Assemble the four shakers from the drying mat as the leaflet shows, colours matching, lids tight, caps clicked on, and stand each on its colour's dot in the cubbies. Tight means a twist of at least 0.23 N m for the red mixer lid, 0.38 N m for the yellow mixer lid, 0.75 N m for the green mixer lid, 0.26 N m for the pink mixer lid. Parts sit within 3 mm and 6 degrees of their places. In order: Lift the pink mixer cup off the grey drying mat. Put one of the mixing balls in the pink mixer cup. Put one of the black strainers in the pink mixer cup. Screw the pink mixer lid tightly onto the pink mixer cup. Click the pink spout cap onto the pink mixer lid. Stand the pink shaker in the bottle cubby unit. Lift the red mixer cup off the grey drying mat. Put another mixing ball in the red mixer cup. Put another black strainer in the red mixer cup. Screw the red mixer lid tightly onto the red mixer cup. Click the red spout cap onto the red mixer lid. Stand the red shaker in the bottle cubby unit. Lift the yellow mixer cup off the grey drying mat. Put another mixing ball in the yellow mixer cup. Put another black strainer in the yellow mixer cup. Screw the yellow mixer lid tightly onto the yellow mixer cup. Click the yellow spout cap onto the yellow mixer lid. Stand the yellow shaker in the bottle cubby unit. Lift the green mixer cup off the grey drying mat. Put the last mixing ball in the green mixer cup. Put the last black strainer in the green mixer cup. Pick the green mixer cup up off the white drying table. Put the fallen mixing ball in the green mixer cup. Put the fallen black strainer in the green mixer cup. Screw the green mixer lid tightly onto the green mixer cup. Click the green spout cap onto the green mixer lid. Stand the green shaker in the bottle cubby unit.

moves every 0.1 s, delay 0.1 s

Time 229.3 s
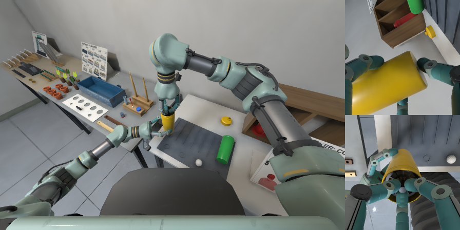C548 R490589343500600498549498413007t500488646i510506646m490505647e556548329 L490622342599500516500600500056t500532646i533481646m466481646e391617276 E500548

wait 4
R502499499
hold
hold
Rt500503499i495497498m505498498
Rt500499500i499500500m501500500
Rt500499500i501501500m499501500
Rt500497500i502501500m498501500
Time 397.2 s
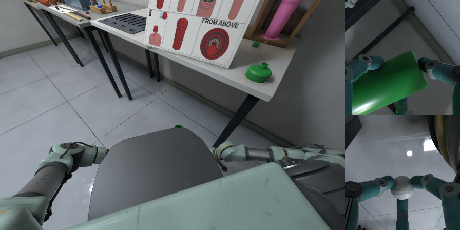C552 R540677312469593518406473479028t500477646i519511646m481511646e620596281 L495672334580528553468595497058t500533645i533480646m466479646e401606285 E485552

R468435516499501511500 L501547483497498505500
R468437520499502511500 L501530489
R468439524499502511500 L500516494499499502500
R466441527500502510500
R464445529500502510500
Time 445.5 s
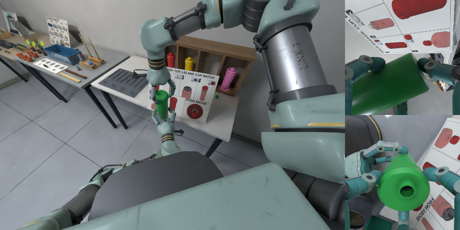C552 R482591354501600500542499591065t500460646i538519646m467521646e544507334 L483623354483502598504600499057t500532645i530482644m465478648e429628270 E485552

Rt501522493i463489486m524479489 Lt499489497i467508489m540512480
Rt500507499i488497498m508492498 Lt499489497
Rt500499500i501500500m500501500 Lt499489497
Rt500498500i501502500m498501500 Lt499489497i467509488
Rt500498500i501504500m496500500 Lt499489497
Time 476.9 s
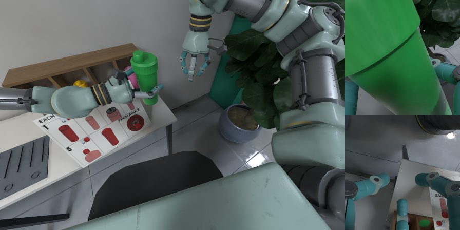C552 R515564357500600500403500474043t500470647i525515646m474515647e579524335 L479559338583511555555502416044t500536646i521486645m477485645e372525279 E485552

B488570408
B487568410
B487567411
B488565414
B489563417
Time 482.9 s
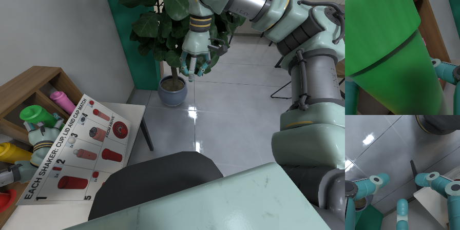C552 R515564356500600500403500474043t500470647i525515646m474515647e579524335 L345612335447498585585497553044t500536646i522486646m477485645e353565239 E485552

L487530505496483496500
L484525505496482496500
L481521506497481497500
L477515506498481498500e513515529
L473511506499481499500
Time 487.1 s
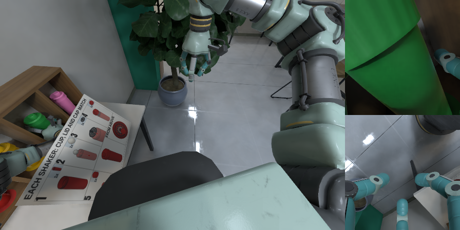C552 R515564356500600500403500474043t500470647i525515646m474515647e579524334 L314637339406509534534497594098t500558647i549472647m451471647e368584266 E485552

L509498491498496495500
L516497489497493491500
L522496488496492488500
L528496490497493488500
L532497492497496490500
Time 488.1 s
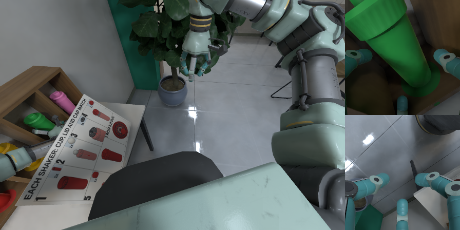C552 R515564356500600500403500474043t500470647i525515646m474515647e579524334 L331637334410528533534498594098t500558647i549472647m451471647e363580261 E485552

L519495496500519500500
L517493497500519500500
L517491497501520501500
L516491496501520501500
L516491495502519502500
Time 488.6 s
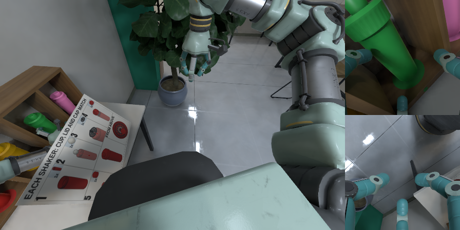C552 R515564356500600500403500474043t500470647i525515646m474515647e579524334 L339635333423527557559498581098t500558647i549472647m451471647e358575251 E485552

L515491496502519502500
L516491497503519503500
L516490497503519503500
L516489495504518504500
L518484492505518504500
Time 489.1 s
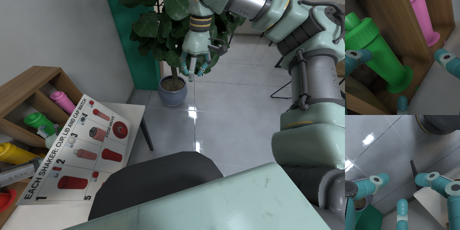C552 R515564356500600500403500474043t500470647i525515646m474515647e579524335 L344632333437523574576497565098t500558647i549472647m451471647e355571244 E485552

L519480488507518505500
L520475486508517504500
L518475485508515504500
L514480489506510503500
L508488493503506502500
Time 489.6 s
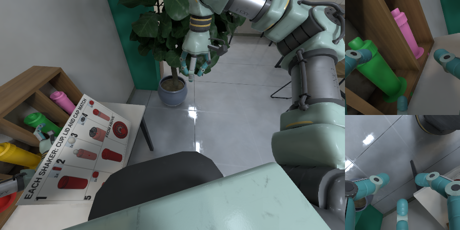C552 R515564356500600500403500474043t500470647i525515646m474515647e579524335 L352623328455512589589497545098t500558647i549472647m451471647e352567233 E485552

hold
hold
hold
hold
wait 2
L501498500
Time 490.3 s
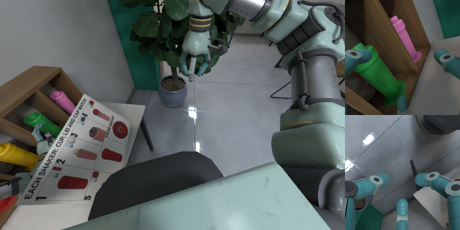C552 R515564356500600500403500474043t500470647i525515646m474515647e579524335 L353622328457511590590497543098t500558647i549472647m451471647e352566232 E485552

hold
hold
L499481502500500499500t500490500i493504500m507504500
L497467504499500496500t500486500i490506500m510506500
L497465504494498487500i490505500m510506500
L499476501489496477500t500489500i490506500m510506500
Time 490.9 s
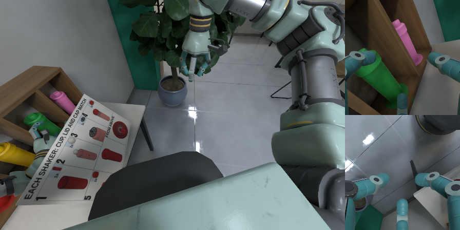C552 R515564356500600500403500474043t500470647i525515646m474515647e579524335 L352617329457512590590496544080t500547647i542476647m457475647e352564230 E485552

L502486497485493468500t500489500i490506500m510506500
L504491494484490464500t500490500i490506500m510506500
L506491492484486463500t500496499i494503499m505503499
L507491490484482463500t500497500m502501500e498481501
L508489487485477464500t500498499i497502499m502502499e498481507
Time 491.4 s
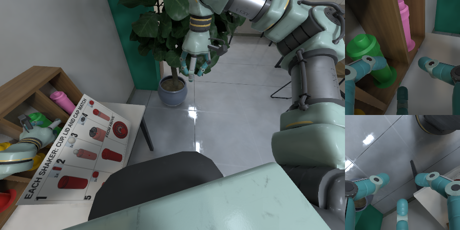C552 R515564356500600500403500474043t500470647i525515646m474515647e579524335 L352613327460550576573467560053t500534646i529483646m470482646e350554223 E485552

L510487484485473464500t500494499i493504498m507504498
L513483482485467464500t500499500i499501500m502501500
L514480480486462464500t500496499i496503499m505503499
L517475479487457465500t500503501i503498501m498499501
L520471479489452466500
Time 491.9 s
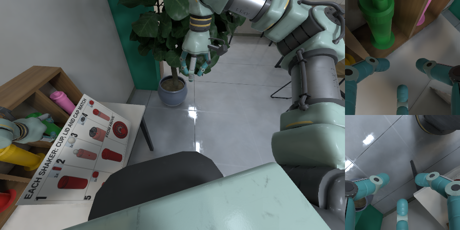C552 R515564356500600500403500474043t500470647i525515646m474515647e579524335 L356608321465579551527457586043t500530646i525486645m474485645e350548226 E485552

L523467481490448467500
L526465482491445468500
L530463485493444469500e505471524
L534461486494443470500e506469520
L538460488494443470500e507468517
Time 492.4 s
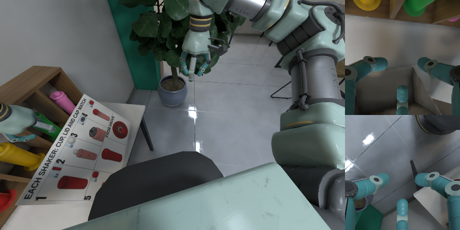C552 R515564356500600500403500474043t500470647i525515646m474515647e579524335 L367595312483597518441475577049t500533647i528484646m472484646e352537235 E485552

L542459490493443470500
L547458491491443471500
L549461492490445472500
L543477494490454476500
L533496495491465481500
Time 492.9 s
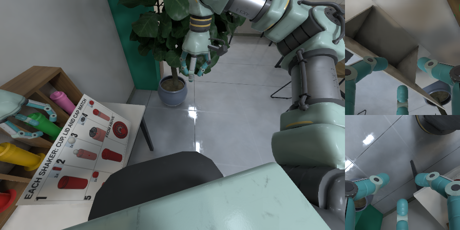C552 R515564356500600500403500474043t500470647i525515646m474515647e579524335 L385580308513599506402512514049t500533647i528483646m472484646e354527238 E485552

L520506497494479488500
hold
hold
hold
hold
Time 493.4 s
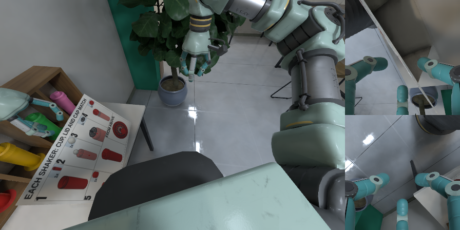C552 R515564356500600500403500474043t500470647i525515646m474515647e579524335 L390582308523597504403523495049t500533647i528483646m472484646e354528239 E485552

L506509498
L510519498
L514528499
L514530500
L513526500
L511521499
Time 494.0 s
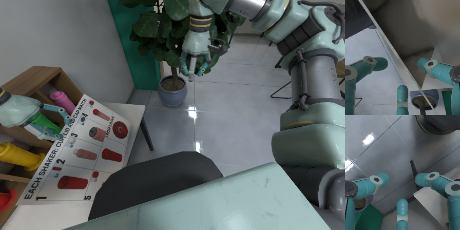C552 R515564356500600500403500474043t500470647i525515646m474515647e579524335 L393589308523597504403523495049t500533647i528483646m472484646e353530240 E485552

L508512499
hold
hold
L501499499
hold
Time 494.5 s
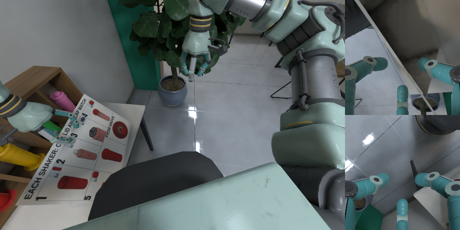C552 R515564356500600500403500474043t500470647i525515646m474515647e579524335 L396595308523597504403523496049t500533647i528483646m472484646e353532241 E485552

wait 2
Lt500496500i497502500m503502500
Lt500495500m504502500
Lt500495500i496502500
Lt500495500i496502500m504502500
Lt500495500i496502500m504502500
Lt500495500i496502500
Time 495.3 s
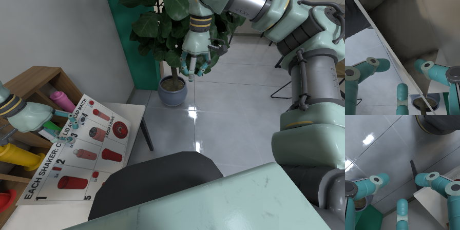C552 R515564356500600500403500474043t500470647i525515646m474515647e579524335 L396595308523597504403523495038t500526647i524486646m476486646e353532241 E485552

Lt500495500i496502500m504502500
Lt500495500i496502500m504502500
Lt500495500i497502500
Lt500495500i496503500m504502500
Lt500495500m503502500
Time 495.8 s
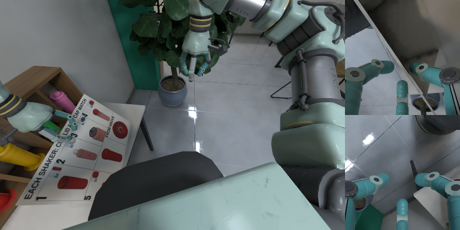C552 R515564356500600500403500474043t500470647i525515646m474515647e579524335 L396595308523597504403523495025t500518647i518489646m482489646e353532241 E485552

Lt500495500i496502500m504502500
Lt500495500i496502500m504502500
Lt500499500i496502500m504502500
Lt500501499i496503500m504503500
Li496503500m504503500
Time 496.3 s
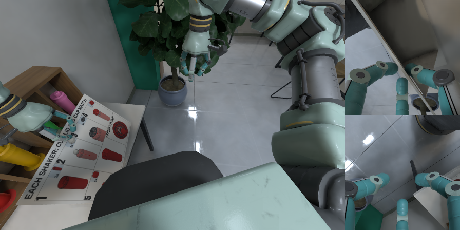C552 R515564356500600500403500474043t500470647i525515646m474515647e579524335 L396595308523597504403523496013t500514647i513492646m487492646e353532241 E485552

Li496503500m504503500
Li496502500m504502500
Li496502500m504502500
Lt500501500i495502500m504502500
Li496502500m504503500
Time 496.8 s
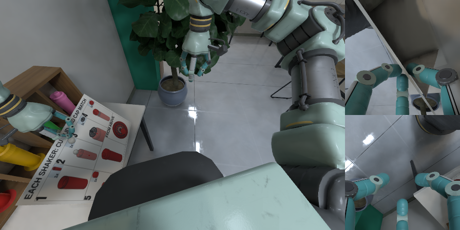C552 R515564356500600500403500474043t500470647i525515646m474515647e579524335 L396595308523597504403523495006t500515646i508496647m492495647e353532241 E485552

Lt500494498i493504496m507504496
Lt500485493i483510487m517510487
Lt500479489i475514479m525514479
Lt500479488i475514479m525514479
L500495500e502494504
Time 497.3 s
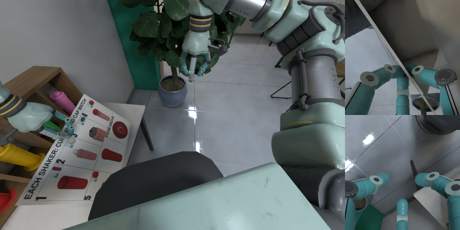C552 R515564356500600500403500474043t500470647i525515646m474515647e579524335 L396595308523597504403523496001t500513646i505497646m495498646e353532241 E485552

L500491500
L501486500
L503483499
L504481499
L505481499500500501500
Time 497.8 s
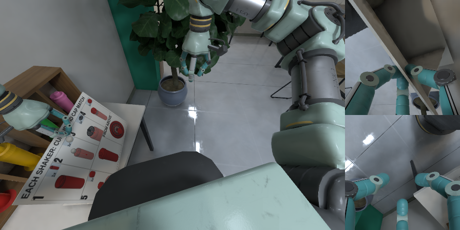C552 R515564356500600500403500474043t500470647i525515646m474515647e579524335 L396591308523597504403523495000t500512645i505497646m495497646e354530241 E485552

L505484499
L506486498
L508484490499504501500
L510482480500509500500t500482490
L511483472500513500500
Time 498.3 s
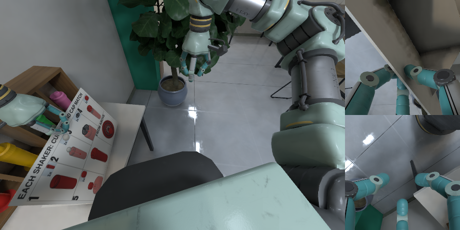C552 R515564356500600500403500474043t500470647i525515646m474515647e579524334 L398586307522597503403523497000t500511645i505498646m495498646e354528241 E485552

L510490470500513500500
L504499477499510500500
L496506488
L481509497
L467508503
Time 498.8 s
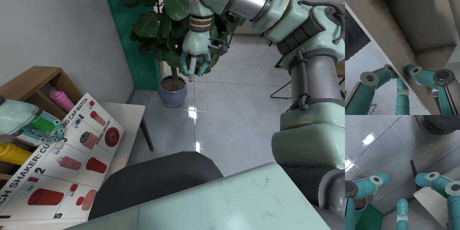C552 R515564356500600500403500474043t500470647i525515646m474515647e579524335 L400585298523597500403523510000t500511645i505497646m495498646e353529236 E485552

L455508504
L451508504
L450511503
L452513503
L457514503
